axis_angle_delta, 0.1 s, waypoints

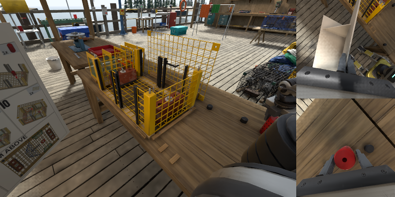R 48 -762 795, -13 -23 -96, -86 50 0, 62. L 362 128 1178, 19 -29 -94, -83 -56 0, 3. Base. Head -40 36. Camera 107 -56 1234, 62 -52 -59, -64 -77 0

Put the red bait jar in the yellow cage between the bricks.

right position: -0.1 0.0 0.1; rotation: -0.33 0.41 -0.85 0.4; gripper: 5.8
left position: 0.0 0.0 0.1; rotation: -0.11 -0.59 0.80 0.9; gripper: 0.0
head: 0.5 -0.2
